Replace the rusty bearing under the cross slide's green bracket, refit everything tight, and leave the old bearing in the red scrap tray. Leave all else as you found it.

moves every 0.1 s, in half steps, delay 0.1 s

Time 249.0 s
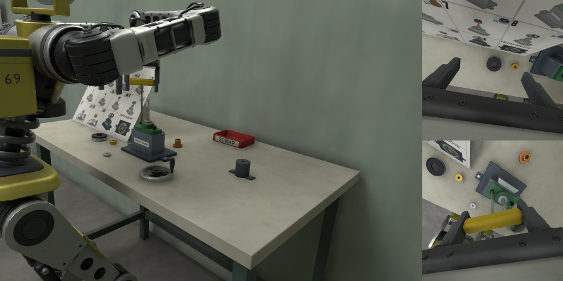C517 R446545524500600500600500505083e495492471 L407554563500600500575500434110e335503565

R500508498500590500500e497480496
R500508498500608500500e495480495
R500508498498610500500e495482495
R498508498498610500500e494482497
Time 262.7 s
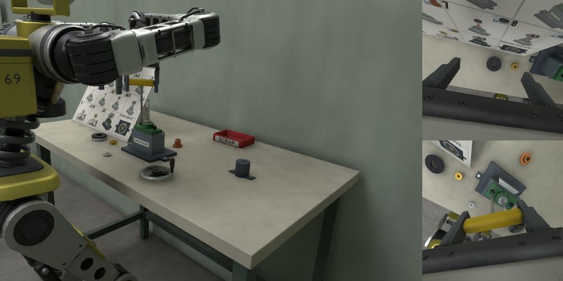C517 R445545524501600500600499509083e495495473 L407554563500600500575500434110e335503565

hold
R500508500500544500500
R500508498500590500500e501486494
R500508498502608500500e499482494
R500508498500610500500e499482494
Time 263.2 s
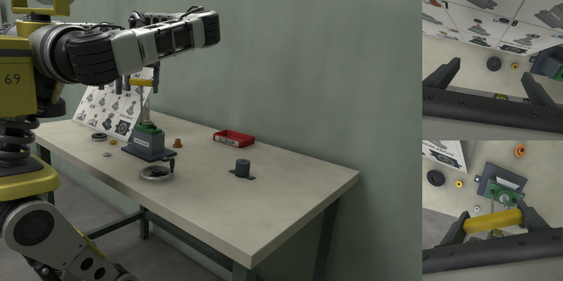C517 R445545524501600500594499467083e495492472 L407554563500600500575500434110e335503565

R500508500500610502500
R500508500500610502500
R498508500500610500500
R498508500500610500500
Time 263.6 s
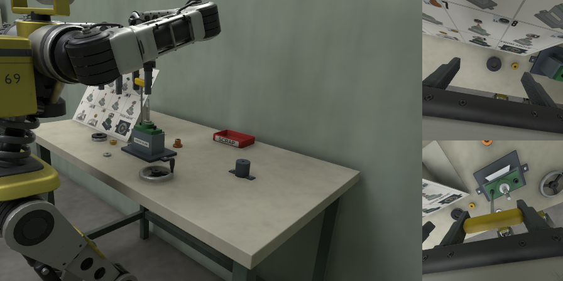C517 R445545524500600500540500408083e494488471 L407554563500600500575500434110e335503565

R498508500500610500500e493478495
R498508500502610500500e493474493
R498508500502610500500e491476495
R498508502500610500500e490478497
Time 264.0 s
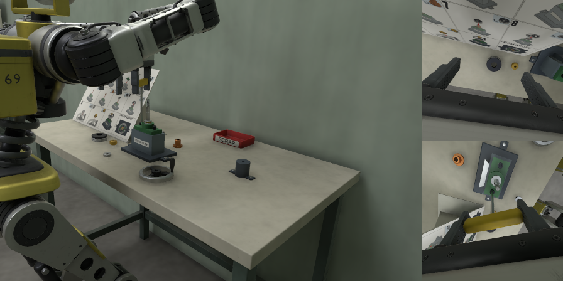C517 R445545524501600500460500408083e492483470 L407554563500600500575500434110e335503565

R498508502500610500500e488478498
R498508502500610500500e488476496
R500508502500610500500e486476496
R500508502500610500500e484476496
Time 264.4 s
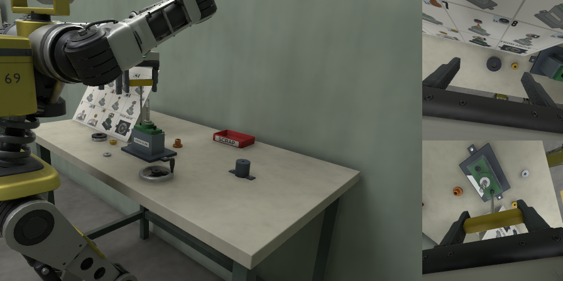C517 R445546524501600500406500467083e489477469 L407554563500600500575500434110e335503565

R500508502502610500500e482476496
R500508502502610500500e480474495
R500508502500610500500e478472497
R500508502500612500500e476472497
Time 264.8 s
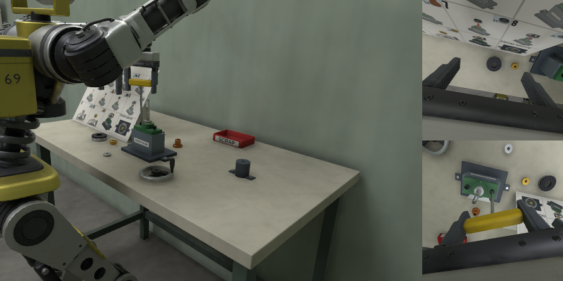C517 R445546524500600500412500547083e485471468 L407554563500600500575500434110e335503565

R500508502500612500500e474472497
R500508502500610500500e472472496
R502508500500610500500e470472496
R502508500500610500500e467472494
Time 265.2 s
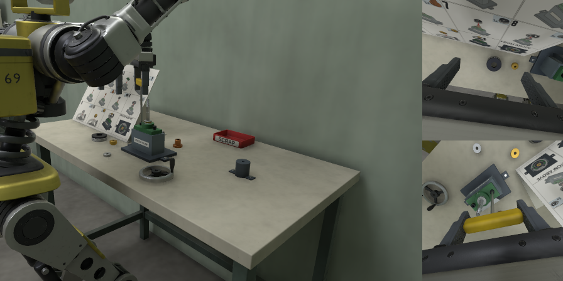C517 R445546525500600500475500597083e479465467 L407554563500600500575500434110e335503565

R500508500500610500500
R500508500500600500500
R500506500500552500500
R500504500500502500500
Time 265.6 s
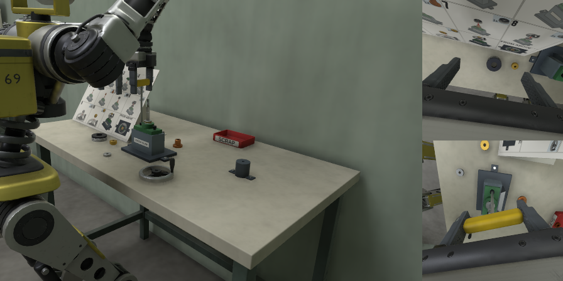C517 R445546525500600500547500588083e473460465 L407554563500600500575500434110e335503565

R500492500500488500500
R500480500500484500500
R498480500500452500500
R498492500500414500500
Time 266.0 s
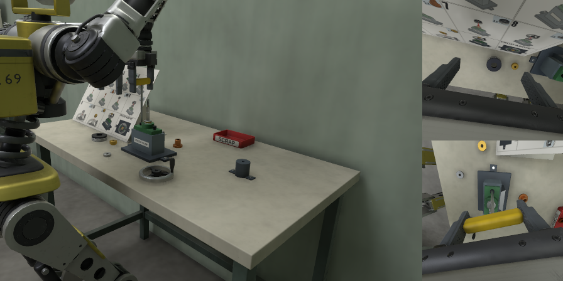C517 R445543525500600500535500594083e475461465 L407554563500600500575500434110e335503565

R500498500500398500500
R500500500500396500500
R498500500500396500500
R498500500500394500500
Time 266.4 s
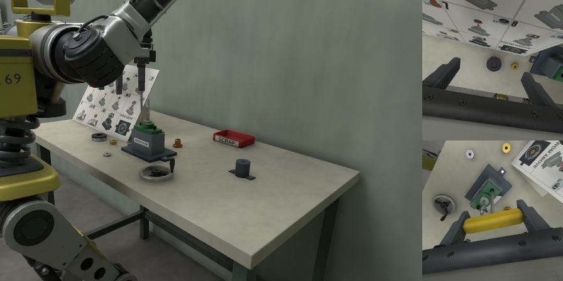C517 R445543525500600500461500592083e482467466 L407554563500600500575500434110e335503565

R500500500500394500500
R498500498500394500500
R498500498500394500500e520524505
R500500498500394500500
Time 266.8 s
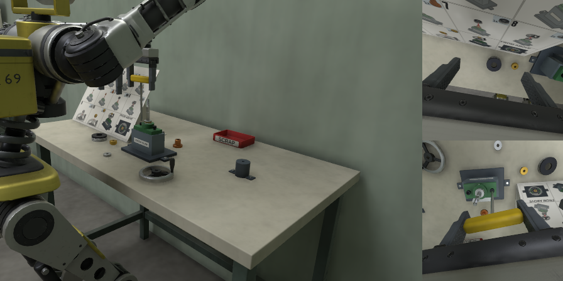C517 R445543524500600500406500535083e487473468 L407554563500600500575500434110e335503565

R500500498500394500500
R500502498500394500500
R500500498500394500500
R502500498500394500500e512522504
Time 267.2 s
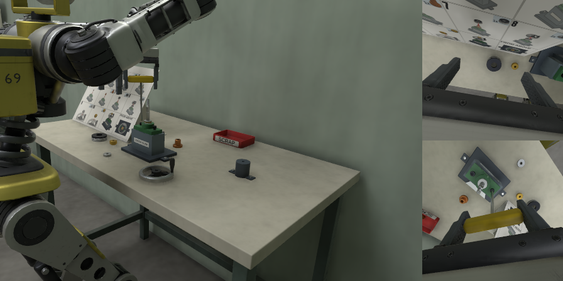C517 R445543524500600500410500457083e491480469 L407554563500600500575500434110e335503565

R502500500498394500500
R500500500498394500500
R500500500500394500500
R502500500500394500500
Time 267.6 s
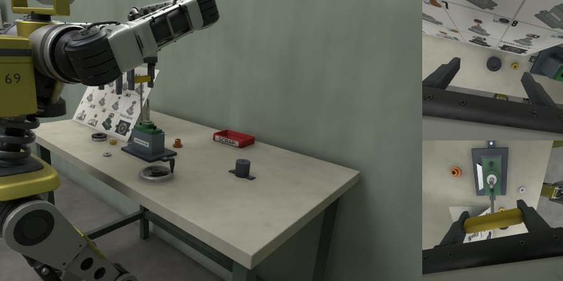C517 R445543524500600500469500405083e493485470 L407554563500600500575500434110e335503565

R502500500500394500500e506518503
R502500500500394500500
R502500500500394500500
R502500500500394500500
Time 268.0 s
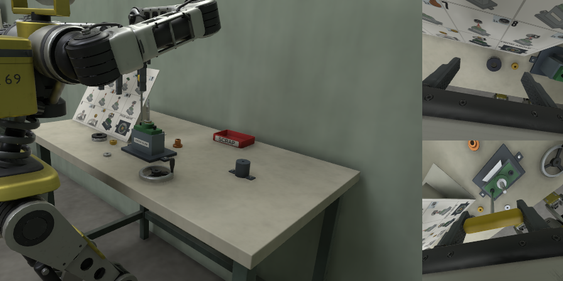C517 R445543524500600500547500412083e494490471 L407554563500600500575500434110e335503565

R500500502498394500500
R500500502498394500500e501514506
R500500502500394500500
R500500500500402500500
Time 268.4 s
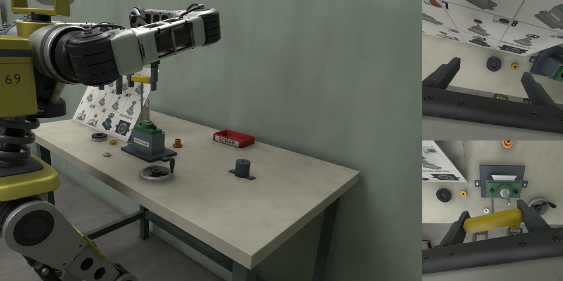C517 R446543524500600500596500472083e495493472 L407554563500600500575500434110e335503565

R500500500500438500500
hold
R500500500
R500500500500500500500
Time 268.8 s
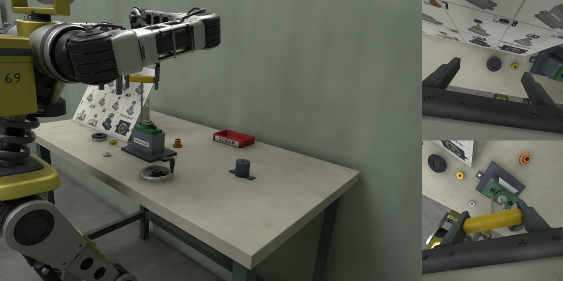C517 R446543524500600500600500509083e495495472 L407554563500600500575500434110e335503565

R500500500
R500500500
R500506500
R500514500
R500518500
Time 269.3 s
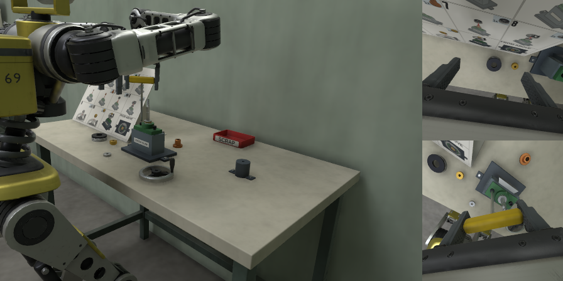C517 R446544524500600500600500510083e495496472 L407554563500600500575500434110e335503565

R500518500
R500512500
hold
hold
R500508500500542500500
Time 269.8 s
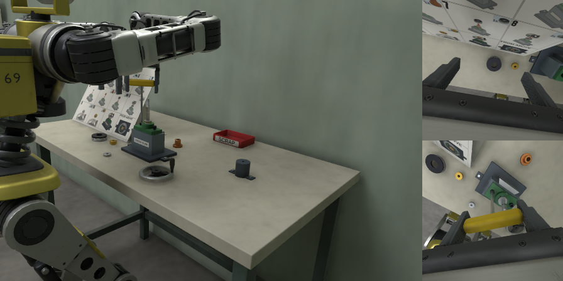C517 R446546524500600500600500510083e496497473 L407554563500600500575500434110e335503565

R500508498500586500500
R500508498500604500500e499484496
R500508498500606500500e499482494
R500508498500606500500e497482496
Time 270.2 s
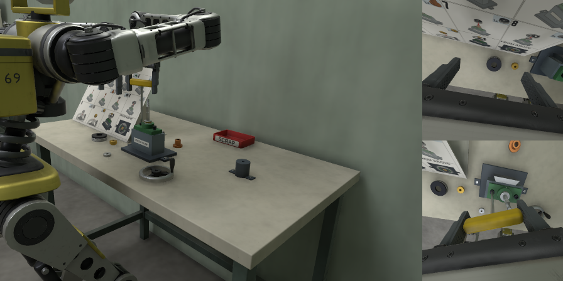C517 R446546524500600500587500451083e495493472 L407554563500600500575500434110e335503565

R500508500500606500500
R500508500500604502500
R498508500500604500500
R498508500500606500500
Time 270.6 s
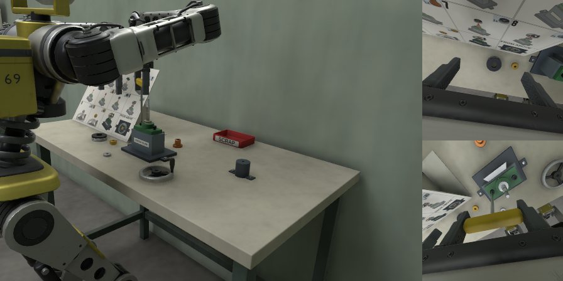C517 R445546524500600500527500404083e494490471 L407554563500600500575500434110e335503565

R498508500500606500500
R498508500500606502500e492478497
R498508500500606500500
R498508500500604500500
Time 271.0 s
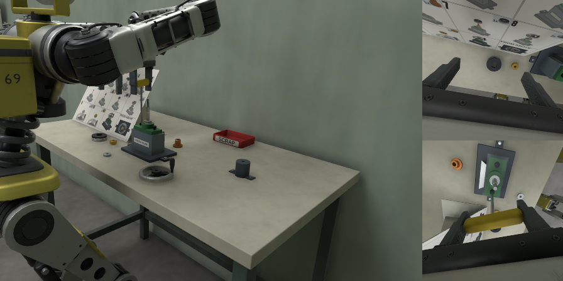C517 R445546524500600500450500413083e493485470 L407554563500600500575500434110e335503565

R498508502500604500500
R498508502500606500500
R498508502500606500500
R500508502500604502500e487474494
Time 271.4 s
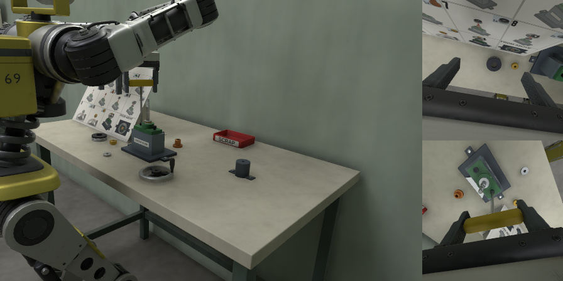C517 R445546524501600500403500474083e490480470 L407554563500600500575500434110e335503565

R500508502500604502500
R498508502500606500500
R498508502500606500500
R500508502500606500500
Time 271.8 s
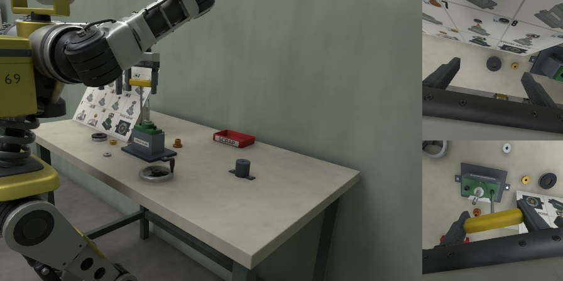C517 R445546524500600500413500550083e487474468 L407554563500600500575500434110e335503565

R500508502500604500500
R500508502500604500500
R500508500500604500500
R500508500500596500500
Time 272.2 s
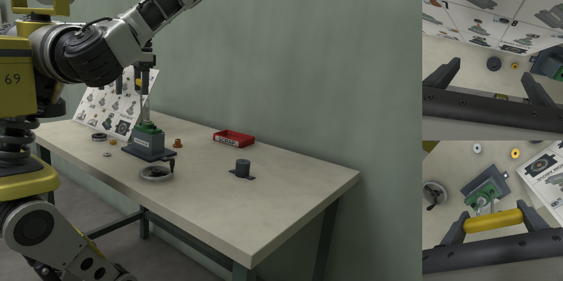C517 R445546525500600500473500596083e483469467 L407554563500600500575500434110e335503565

R500508500500588500500e472472496
R500508500500586500500
R500508500500580500500
R500508502500554500500
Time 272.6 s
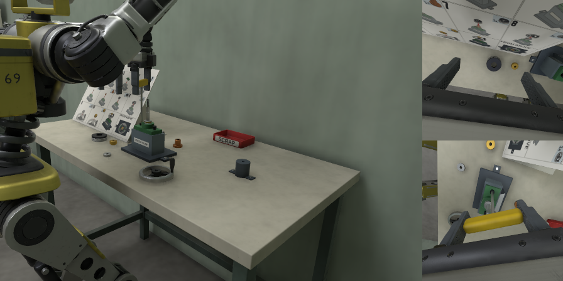C517 R445546524500600501534499594083e477463466 L407554563500600500575500434110e335503565

R500508502
hold
hold
R500506502498494500500
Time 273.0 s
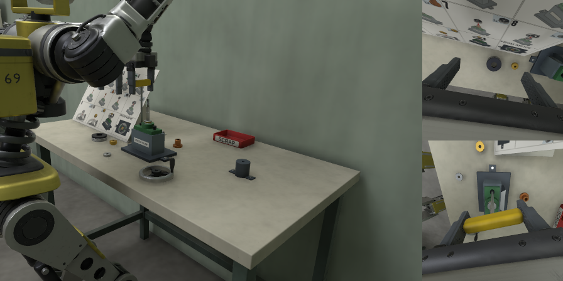C517 R445546524500600501546499589083e477463466 L407554563500600500575500434110e335503565

R500502502498480500500
R500482500500480500500
R500464500500488500500
R498468498500480500500
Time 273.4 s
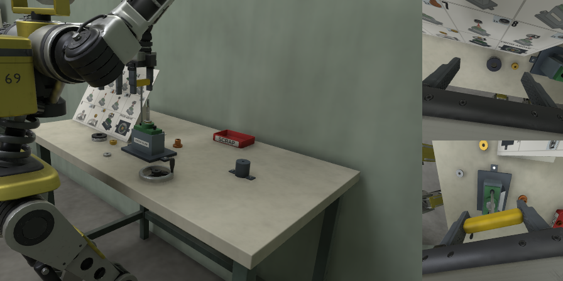C517 R445543525500600500536500593083e478463465 L407554563500600500575500434110e335503565

R497486496500458500500
R495494491500430500500
R491492489500408500500
R492492487500400500500
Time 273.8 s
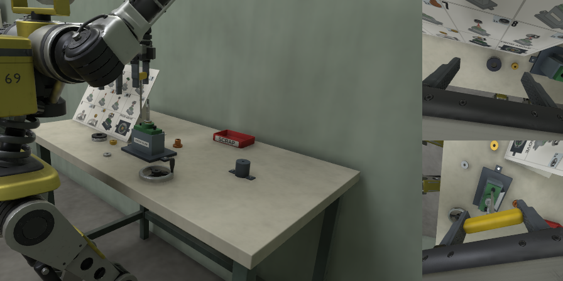C517 R444540523500600500496500600083e482465464 L407554563500600500575500434110e335503565

R494494487500404500500
R498494488500412500500
R500494488500420500500
R500496488498424500500
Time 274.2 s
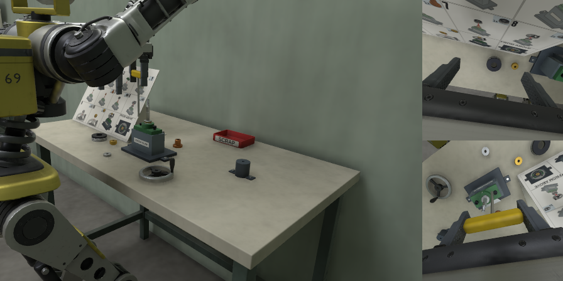C517 R443538520500600500432500574083e487470464 L407554563500600500575500434110e335503565

R501496490498426500500
R503496490500426500500
R507498489500424500500
R509500489500418500500e519518494
